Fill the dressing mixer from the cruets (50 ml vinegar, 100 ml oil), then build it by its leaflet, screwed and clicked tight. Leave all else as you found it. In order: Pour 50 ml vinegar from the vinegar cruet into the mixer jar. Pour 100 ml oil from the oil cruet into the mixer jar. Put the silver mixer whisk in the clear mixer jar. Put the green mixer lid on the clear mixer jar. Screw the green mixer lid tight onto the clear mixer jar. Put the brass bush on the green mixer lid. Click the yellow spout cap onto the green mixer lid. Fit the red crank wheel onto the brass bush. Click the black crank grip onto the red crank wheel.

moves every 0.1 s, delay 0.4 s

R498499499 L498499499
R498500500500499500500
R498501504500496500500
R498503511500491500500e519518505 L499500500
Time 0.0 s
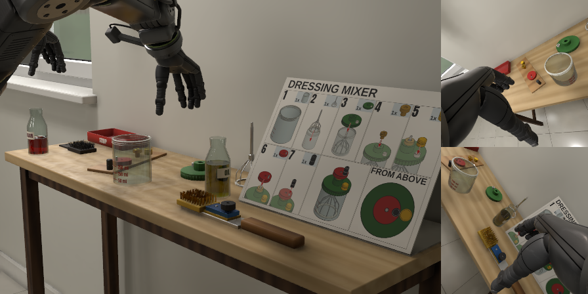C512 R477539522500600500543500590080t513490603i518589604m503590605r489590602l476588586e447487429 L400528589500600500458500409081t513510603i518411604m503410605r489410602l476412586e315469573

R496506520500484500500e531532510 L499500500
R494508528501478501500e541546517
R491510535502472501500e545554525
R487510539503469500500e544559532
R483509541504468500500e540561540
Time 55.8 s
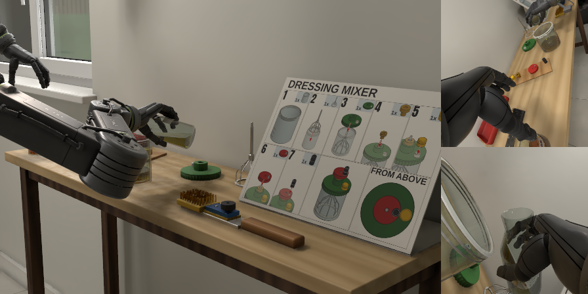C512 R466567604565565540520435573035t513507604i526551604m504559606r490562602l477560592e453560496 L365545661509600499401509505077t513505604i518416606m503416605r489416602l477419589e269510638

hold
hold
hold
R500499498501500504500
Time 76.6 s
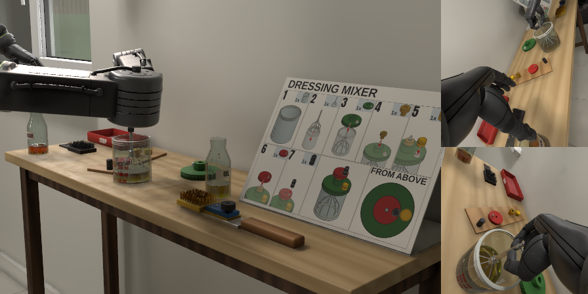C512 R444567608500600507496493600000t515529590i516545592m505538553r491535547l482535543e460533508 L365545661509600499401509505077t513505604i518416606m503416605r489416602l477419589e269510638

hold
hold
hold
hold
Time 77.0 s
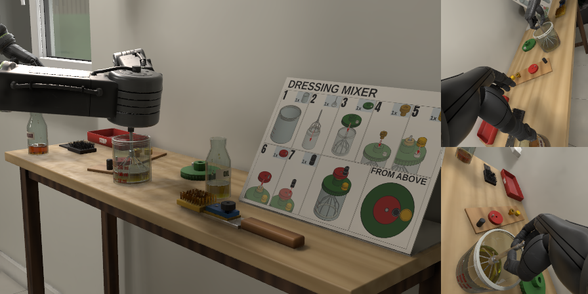C512 R444567608500600507496493600000t515529590i516545592m505538553r491535547l482535543e460533508 L365545661509600499401509505077t513505604i518416606m503416605r489416602l477419589e269510638

hold
hold
hold
hold
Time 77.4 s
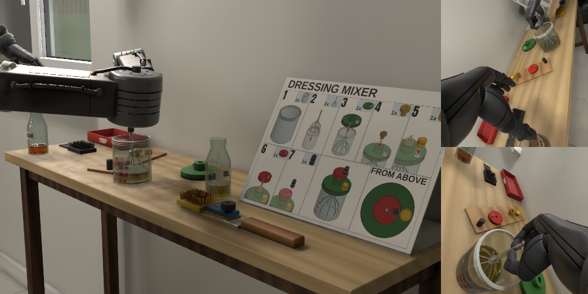C512 R444567608500600507496493600000t515529590i516545592m505538553r491535547l482535543e460533508 L365545661509600499401509505077t513505604i518416606m503416605r489416602l477419589e269510638

hold
hold
hold
hold
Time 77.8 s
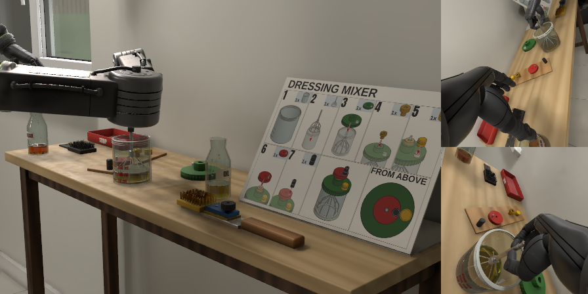C512 R444567608500600507496493600000t515529590i516545592m505538553r491535547l482535543e460533508 L365545661509600499401509505077t513505604i518416606m503416605r489416602l477419589e269510638

hold
hold
hold
hold
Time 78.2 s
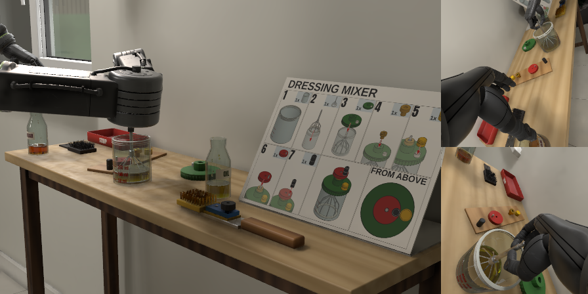C512 R444567608500600507496493600000t515529590i516545592m505538553r491535547l482535543e460533508 L365545661509600499401509505077t513505604i518416606m503416605r489416602l477419589e269510638

Rt501505498i501494496r500501499
hold
hold
hold
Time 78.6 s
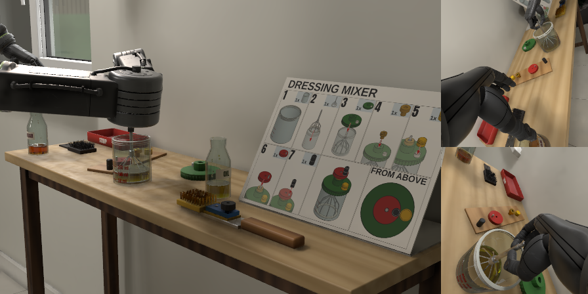C512 R444567608500600507496493600000t515529590i516545592m505538553r491535547l482535543e460533508 L365545661509600499401509505077t513505604i518416606m503416605r489416602l477419589e269510638

hold
hold
hold
hold
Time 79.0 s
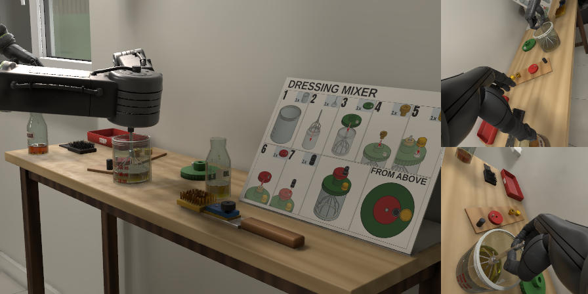C512 R444567608500600507496493600000t515529590i516545592m505538553r491536547l482535542e460533508 L365545661509600499401509505077t513505604i518416606m503416605r489416602l477419589e269510638

hold
hold
Rt501504499i501495498
Rt500501499i500498499
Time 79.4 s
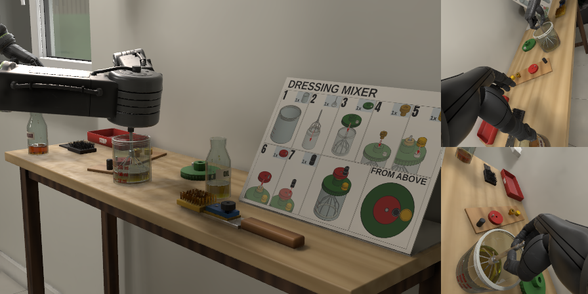C512 R444567608500600507496493600000t515529590i516545592m505538553r491536547l482535542e460533508 L365545661509600499401509505077t513505604i518416606m503416605r489416602l477419589e269510638

Rt500499500i500501500
Rt500499500
Rt500498500i500502500
Rt500497500i500503500
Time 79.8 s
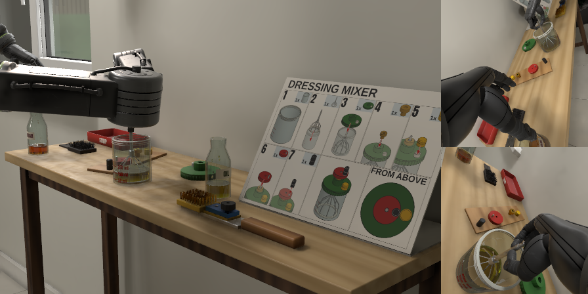C512 R444567608500600507496493600000t515529590i516545592m505538553r491536547l482535542e460533508 L365545661509600499401509505077t513505604i518416606m503416605r489416602l477419589e269510638

Rt500494500i499508500m500500501r500499501l500500501
Rt499493500i498510500m500499505l501498502
Rt500496500m500500505r500500504l500499503
Rt500499500m500500505r500499504l500499505
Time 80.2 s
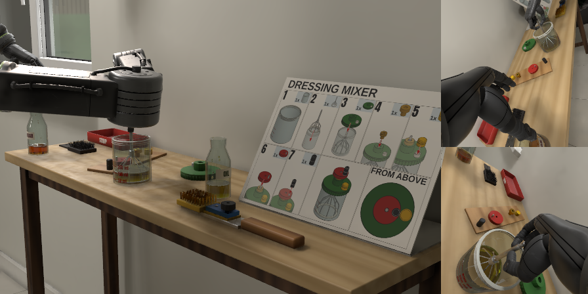C512 R444567608500600507496493600003t515527590i516546592m505538553r491536547l482535542e460533508 L365545661509600499401509505077t513505604i518416606m503416605r489416602l477419589e269510638

R500498498t500501500m500500505r500499506l500499505
R500492498
R500484499r500500504
R500474499m500500501r500500502l501500501e501486501
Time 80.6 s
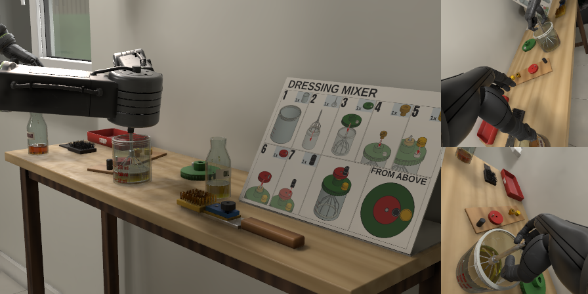C512 R444567608500600507496493600014t514520590i514557592m505537558r492535550l482534546e460533508 L365545661509600499401509505077t513505604i518416606m503416605r489416602l477419589e269510638

R500468499e501481502
R500468499m500500501e500485504
R500473499e500488504
R499483499
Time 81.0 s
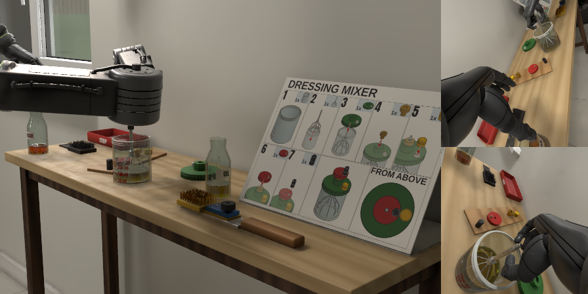C512 R445564608500600507496493600013t514521590i514557592m505537562r492534555l482533549e460532508 L365545661509600499401509505077t513505604i518416606m503416605r489416602l477419589e269510638

hold
hold
hold
hold
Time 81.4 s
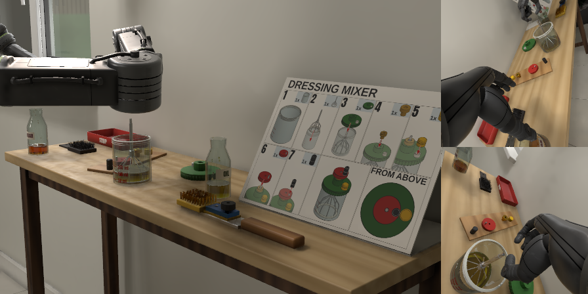C512 R445554608500600507496493600013t514521590i514557592m505537562r492534555l482533550e461527509 L365545661509600499401509505077t513505604i518416606m503416605r489416602l477419589e269510638

hold
hold
Rt500499502i500503501m500500501
Rt500488509i499514504m499503510r500501504l500500502
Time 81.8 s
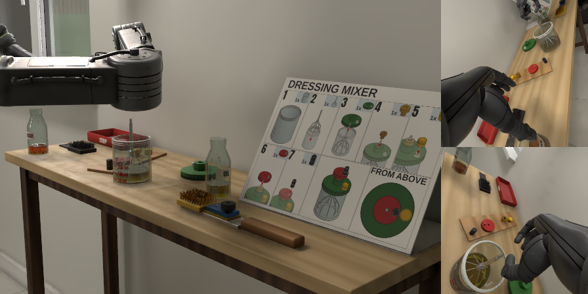C512 R445553608500600507496493600013t514521590i514557592m505537562r492534555l482533550e461526510 L365545661509600499401509505077t513505604i518416606m503416605r489416602l477419589e269510638

Rt500471512i501535505m498526531r498510527l500500515
Rt499456502i502545498m498551533r497541541l497519535
Rt497461491i504535494m499563518r497568529l493555531
Rt498475487i504520492m500552498r499565506l492571504
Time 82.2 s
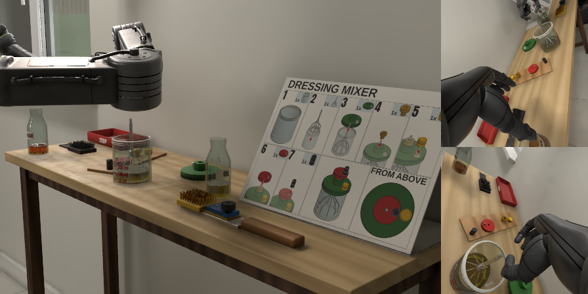C512 R445553608500600507496493600018t514519594i514562594m505537565r492534556l482533550e461526510 L365545661509600499401509505077t513505604i518416606m503416605r489416602l477419589e269510638

Rt500489491m500527492r502535494l493551488
Ri501503498m500511495r501515493l499521486
Rt500498498r501507496l500506493
Rr500505497l501504496
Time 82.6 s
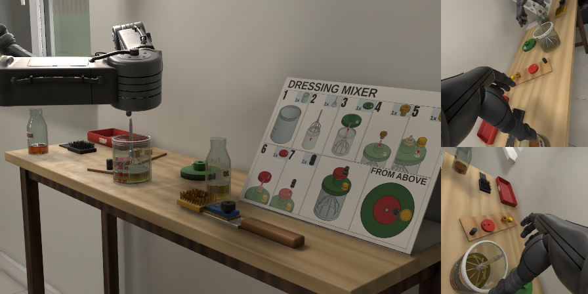C512 R445553608500600507496493600080t513476596i516605593m503592598r488584598l477566589e461526510 L365545661509600499401509505077t513505604i518416606m503416605r489416602l477419589e269510638

hold
R505502500500501500500t500505504i500495504m500496504r500496504l501498503
R513508503500503500500t500503502i500498501m500499500
R525516508499506500500t500501501i500498501m500498501r500498501l501498502
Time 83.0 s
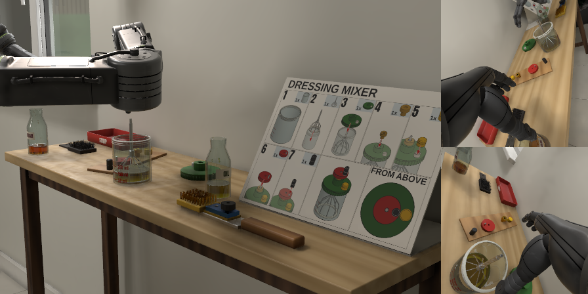C512 R444553608500600507496493600080t513469589i518610590m503610591r490610589l474603572e461526510 L365545661509600499401509505077t513505604i518416606m503416605r489416602l477419589e269510638

R537524512499509500500t500500501m500499500r500498501l500499501
R545530515498512500500t500502501i500498502m500498502
R550534516498513500500t500502502m500498502r500499501
R551535516498513500500t500502501i500500501m500500501
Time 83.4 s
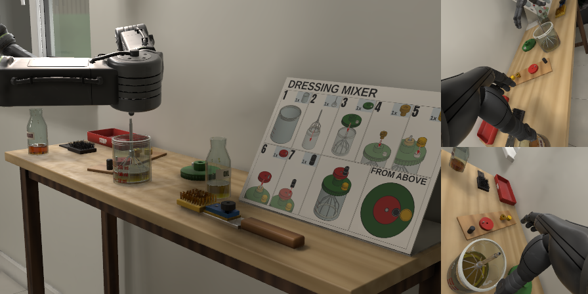C512 R447555609500600507498493600080t512472591i518607592m503608593r490607592l475602574e461526510 L365545661509600499401509505077t513505604i518416606m503416605r489416602l477419589e269510638

R552535516498513499500t500500501i500499501m500499501
R551534516498513499500t500501501e491510528
R549532516498513499500t500504503i500496502m500497501e489507533
R540529512499511499500t500500499i500499500m500499500
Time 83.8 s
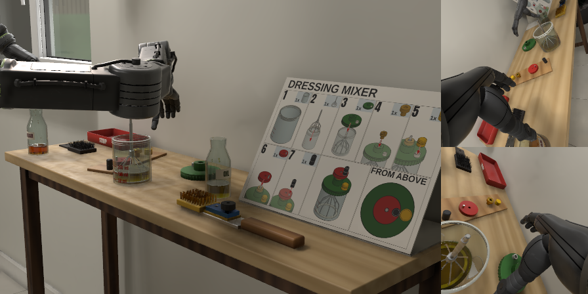C512 R463565615499600504512496599080t513473593i518606593m503606594r490606592l475600576e460530514 L365545661509600499401509505077t513505604i518416606m503416605r489416602l477419589e269510638

R525525507t500499499i500501500m500501500
R512518503m500501500
R505510500500501499500
R502503499500501499500
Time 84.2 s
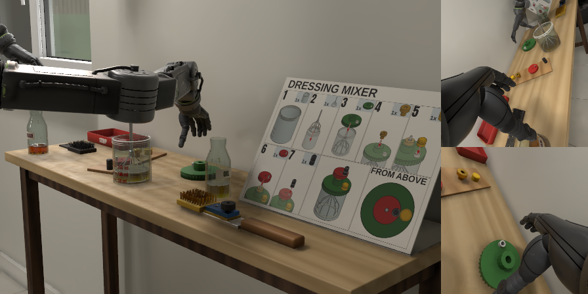C512 R480577621499600501526500596080t513475595i518604594m503605595r490606592l475601575e457534524 L365545661509600499401509505077t513505604i518416606m503416605r489416602l477419589e269510638

hold
hold
hold
hold
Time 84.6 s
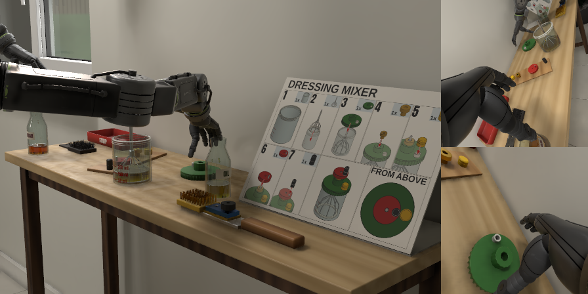C512 R485583622500600500530500595080t513474594i518606594m503606595r490606592l475601575e454537529 L365545661509600499401509505077t513505604i518416606m503416605r489416602l477419589e269510638

hold
hold
hold
hold
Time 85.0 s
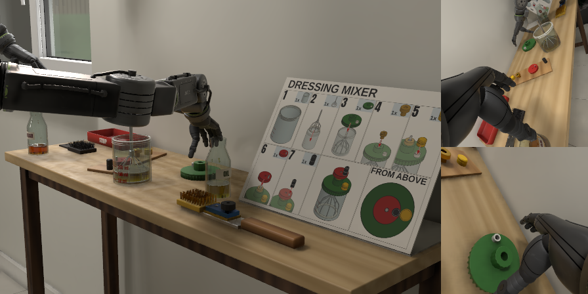C512 R485583623500600500531500595080t513474594i518606594m503606595r490606592l475601575e454537529 L365545661509600499401509505077t513505604i518416606m503416605r489416602l477419589e269510638

hold
hold
hold
hold
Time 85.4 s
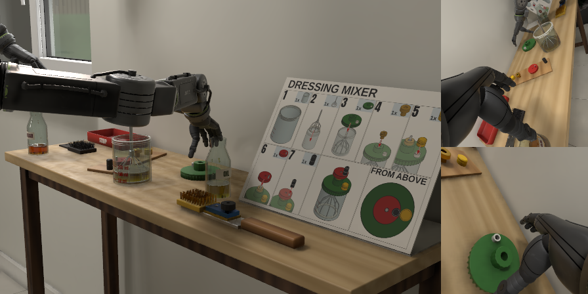C512 R485583623500600500531500595080t513474594i518606594m503606595r490606592l475601575e454537529 L365545661509600499401509505077t513505604i518416606m503416605r489416602l477419589e269510638

hold
hold
hold
hold
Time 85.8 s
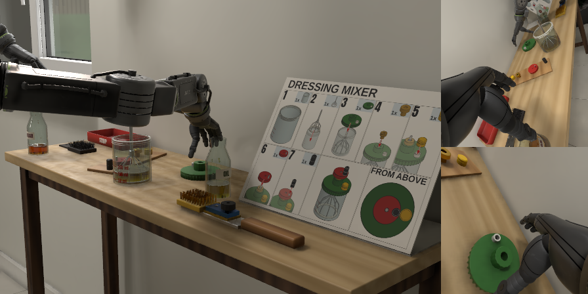C512 R485583623500600500531500595080t513474594i518606594m503606595r490606592l475601575e454537529 L365545661509600499401509505077t513505604i518416606m503416605r489416602l477419589e269510638

hold
hold
hold
hold
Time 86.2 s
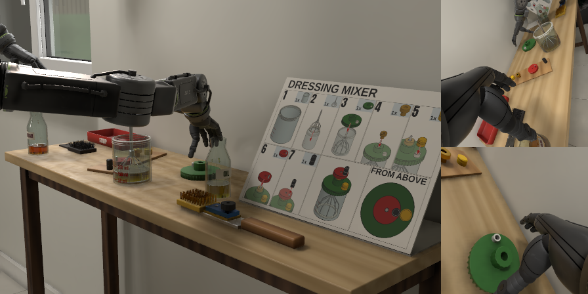C512 R485583623500600500531500595080t513474594i518606594m503606595r490606592l475601575e454537529 L365545661509600499401509505077t513505604i518416606m503416605r489416602l477419589e269510638

hold
hold
hold
R499510498
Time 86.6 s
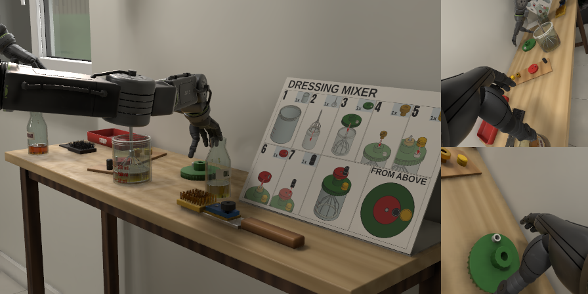C512 R485583623500600500531500595080t513474594i518606594m503606595r490606592l475601575e454537529 L365545661509600499401509505077t513505604i518416606m503416605r489416602l477419589e269510638

R499519498
R499526498
R499527498
R499523498
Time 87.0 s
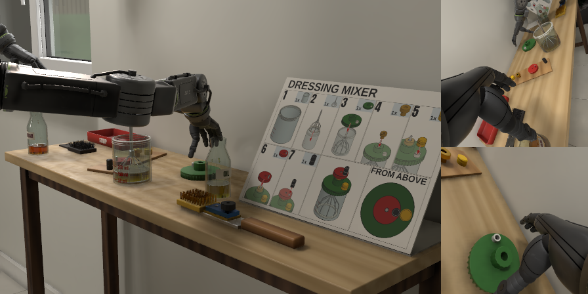C512 R485583623500600500531500595080t513474594i518606594m503606595r490606592l475601575e454537529 L365545661509600499401509505077t513505604i518416606m503416605r489416602l477419589e269510638

R499517498
R500510498
hold
hold
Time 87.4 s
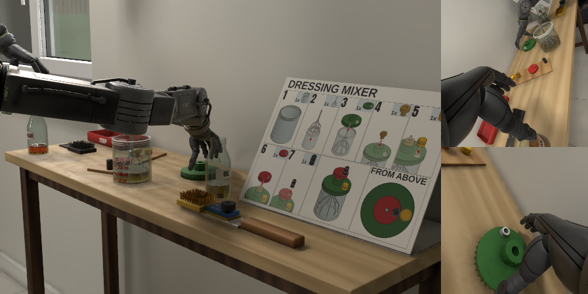C512 R485593622500600500531500595080t513474594i518606594m503606595r490606592l475601575e453542530 L365545661509600499401509505077t513505604i518416606m503416605r489416602l477419589e269510638

R499499499t500502502i500495503m500497502r500497502l501497503
Rt500505504i500493505m500495504r500495504l501495505
Ri500493504
Ri500494504m500495504r500495503l500495504
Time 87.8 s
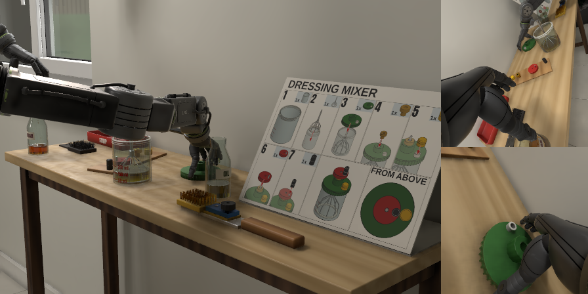C512 R485596622500600500531500595080t513474594i518606594m503606595r490606592l475601575e453543530 L365545661509600499401509505077t513505604i518416606m503416605r489416602l477419589e269510638

Rt500502501i500494504m500495504r500494504l500495504
Rt500502501m500494503
Rt500503501m500494503r500495503l500496503
Ri500499500m500494503r500495503l500494504
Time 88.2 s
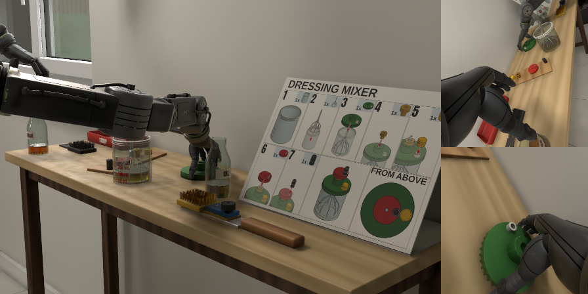C512 R485596622500600500531500595080t512478597i518599599m503601599r490601595l476596580e453543530 L365545661509600499401509505077t513505604i518416606m503416605r489416602l477419589e269510638

Rt500499499m500495503r500495503
Rt500504502i500493503m500499500r500494502
Rt500514505i500487505m500496500
Rt500525507i499484505m500494500r500496501
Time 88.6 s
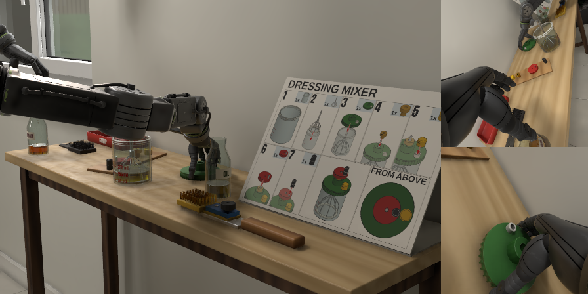C512 R485596622500600500531500595080t513480598i518596601m503595603r490595599l476591584e453543530 L365545661509600499401509505077t513505604i518416606m503416605r489416602l477419589e269510638

Rt500526506i499483505m500493501r500494502
Rt499524505m500492501r500497501
Rt498523505m501492501r500496501
Ri499482505r501495501
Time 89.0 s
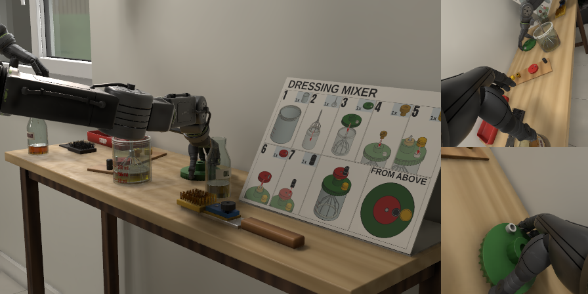C512 R485596622500600500531500595080t513482599i518594602m503594603r490591601l476586587e453543530 L365545661509600499401509505077t513505604i518416606m503416605r489416602l477419589e269510638

Rt497522504
hold
hold
hold
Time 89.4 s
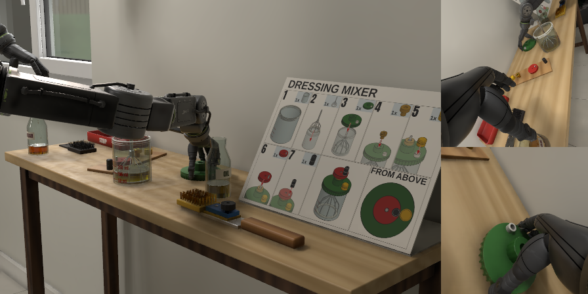C512 R485595622500600500531500595080t514484600i518594602m503594603r489591602l476586587e453543530 L365545661509600499401509505077t513505604i518416606m503416605r489416602l477419589e269510638

Lt500504499i500494497m500497499r500499500
Rt496521504m501491501 Lt500513495i500485492m500489496r500493498l499495497
Lt498520491i500479489m500480491r500486494l499491495
Lt498520488i500480487m500480489r500478488l497480486
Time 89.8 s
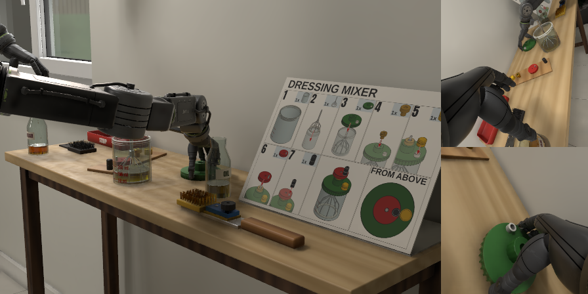C512 R484595622500600500531500595080t514484601i518594602m503594603r490591601l476586587e452543530 L365545661509600499401509505077t513505604i518416606m503416605r489416602l477419589e269510638

Lt499513490i500487491r501483490l497480484
Lt501506494m500491494l498487488
Rt495521504r501494502 Lt502503496r500494495
Ll500497496
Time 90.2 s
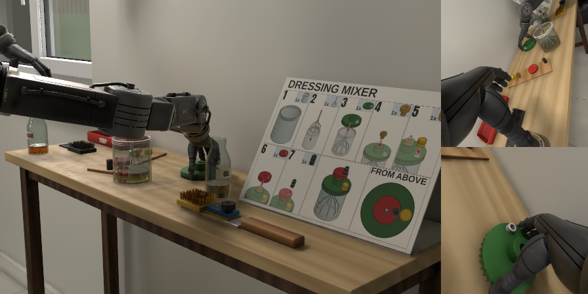C512 R484595622500600500531500595080t513484601i518594602m503594603r490591601l476586587e452543530 L365545661509600499401509505081t512521598i518399597m503401599r489406599l477414587e269510638

hold
hold
Rt495520504r501492502
hold
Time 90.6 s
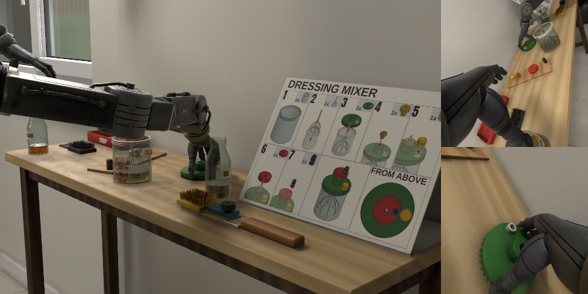C512 R484595622500600500531500595080t513484601i518594602m503594603r490591602l476586587e452543530 L365545661509600499401509505081t513531589i518390590m503389591r489390588l474397572e269510638

hold
hold
hold
hold
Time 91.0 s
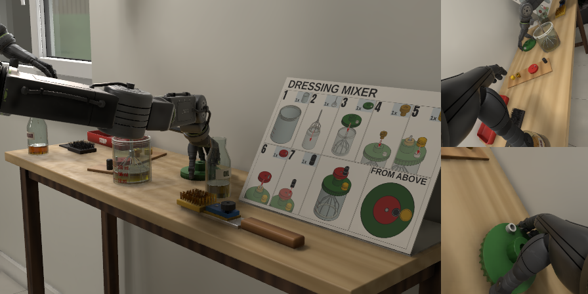C512 R484595622500600500531500595080t513483601i518594602m503594603r490591602l476586587e452543530 L365545661509600499401509505081t513531589i518390590m503389591r489389587l474395570e269510638

R500500498 L500500497t500500501i500502501m500502501r500500501
R500493498 L499502490498498499500t500496505i500506505m500506505r500505504l501503504
R500484498t496519504 L499505481494496497500
R496472497501496500500 L501509470490493495500t500496503i500505504m500505504r500505504e497565504
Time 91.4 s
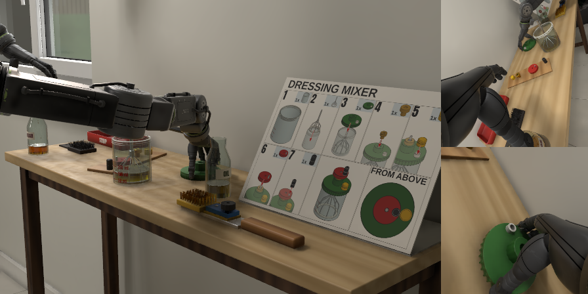C512 R484595622500600500531500595080t512483601i518594602m503594603r490591602l476586587e452543530 L365545661509600499401509505081t513531589i518390590m503389591r489389587l474395570e269510638

R491462495500492500500 L505512463487491493500r500503503l501503503
R486451494500487500500e507478489 L513515465484489492500t500498501
R484443492500484500500 L521516470483489492500
R482437491500483500500t498518504i498483505m501491502r501492502 L527517474483489492500t500497501i500503501m500502500
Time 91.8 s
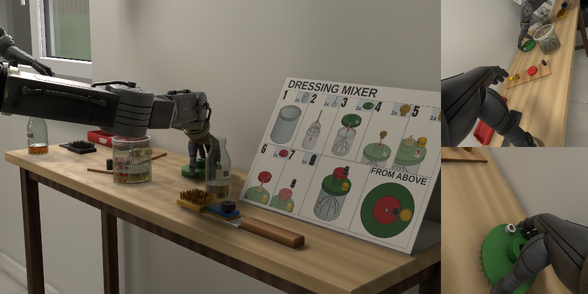C512 R485593622500600500531500595080t511483600i518593602m503594603r490591602l476586587e453542530 L365546657511599495401511501081t513528593i518395594m503394596r489393591l475397573e268514638

R481436491500482500500 L530517476483489492500t499500500i500500499m501500500
R479438491500480500500 L531517477482489491500t500500501i500499500
R478444490500479500500 L531517478482489491500m500499500
R476455490499478500500t499518504i497483504 L531517477483489491500
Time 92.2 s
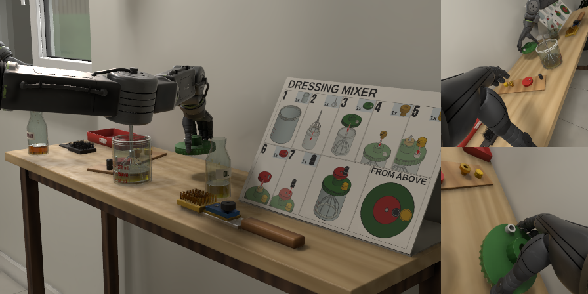C512 R479573620501600500513500599080t511483600i518593602m503594603r490591602l476586587e456533525 L373553644523594477403520484081t513525594i518398596m503397597r489396593l476400575e269535639

R476466490499477500500 L532517476483488491500t500500499
R476479490500476501500 L532517476483488491500
R476489490500476501500 L532517476483488491500
R476496489500477501500e500485497 L532518477483488491500e516531494
